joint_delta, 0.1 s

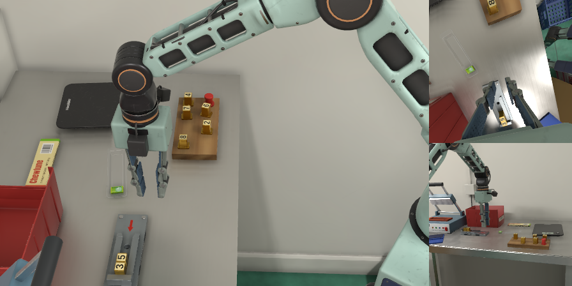R joints -9 39 22 83 -16 62 -83, 545 219 988, -1 -1 -100, -89 -46 1, 28. Torso joints 372. Camera -2 787 1829, 42 -60 -68, -83 -56 -1

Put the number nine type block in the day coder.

R563489494510507502451500
